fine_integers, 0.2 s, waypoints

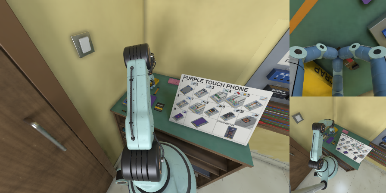R -149 -603 4, 0 0 -100, 97 -25 0, 3, tips 0 -9 134, 8 5 134, -9 5 134. Base. Head -97 43. Camera -26 128 599, -9 -73 -68, -99 13 0
-14852,-60312,422,24856,19204,11,333,0,-908,13357,837,496,13378,-888,499,13366,0,0,0,-16976,7485

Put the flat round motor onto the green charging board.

-14850,-60319,338,24869,19181,6,0,0,-594,13009,328,196,12923,-381,199,12913,-7,14,-1,-16974,7485
